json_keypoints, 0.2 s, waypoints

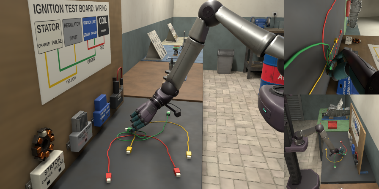R 642 -7 23, 74 0 -67, 0 100 -1, 4, tips 20 32 124, 16 59 125, 7 45 63, -10 43 56, -22 41 51. Base. Camera 384 954 515, 21 -92 -32, -98 -22 0
{"arm": {"points": [552.8, -6.4, 103.7, 641.9, -18.8, 23.3, 641.8, 5.5, 23.2], "thumb": [19.8, 32.4, 124.3], "index": [16.1, 58.5, 125.1], "middle": [6.6, 45.0, 63.0], "ring": [-10.1, 43.4, 55.5], "little": [-21.6, 41.4, 50.8]}, "base": [0.0, 0.0, 0.000]}

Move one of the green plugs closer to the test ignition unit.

{"arm": {"points": [552.8, -5.5, 96.0, 641.9, -15.9, 15.7, 641.9, 4.1, 15.5], "thumb": [19.8, 34.4, 123.8], "index": [16.5, 56.5, 124.6], "middle": [6.6, 45.1, 63.0], "ring": [-10.4, 42.8, 55.5], "little": [-20.9, 40.6, 51.6]}, "base": [0.1, 0.0, 0.000]}
